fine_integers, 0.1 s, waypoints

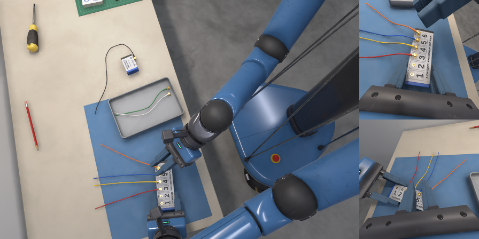R 622 109 85, 76 25 -60, 26 -96 -6, 18. L 628 193 22, -13 -69 -71, -98 18 0, 50. Camera 588 222 840, -8 -29 -96, -96 29 -1
62202,10907,8546,-26426,-3135,-13065,1780,62825,19344,2234,15750,-18970,6421,4991

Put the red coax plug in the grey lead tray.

63651,15170,7803,-26444,-3306,-13033,1780,62833,19369,1866,15835,-19067,6368,3983
